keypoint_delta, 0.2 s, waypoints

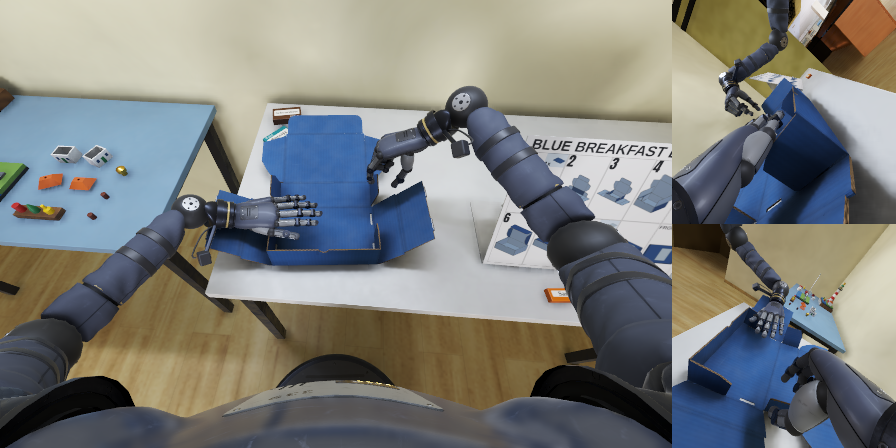R 111 513 436, -14 98 -13, -99 -13 9, 24, tips 15 20 124, 15 74 125, 6 44 73, -10 41 63, -21 39 58. L -123 618 363, 46 86 20, -88 47 0, 29, tips 55 -104 74, 27 -143 97, 5 -153 102, -17 -145 97, -40 -123 85. Base. Head -1 58. Camera 636, 0 85 53, 100 0 0

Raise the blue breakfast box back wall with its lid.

R505499530497503530489498526t500499500i500500500m500500501r500500501l500500500 L500509498497501502505496502t502501500i500500500m500500500r500500500 B500500500
